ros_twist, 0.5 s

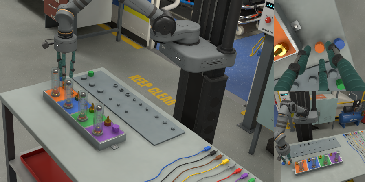R 609 -136 53, -1 0 -100, 48 -88 -1, 41. Base. Camera 1233 1496 990, -46 -74 -50, -87 48 9

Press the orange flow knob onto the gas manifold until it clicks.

twist: {linear: {x: 0.001, y: -0.001, z: -0.025}, angular: {x: 0.01, y: 0.01, z: 0.01}}
gripper: {position: 0.040}
cmd_vel: {linear: {x: 0.000, y: 0.000}, angular: {z: 0.000}}
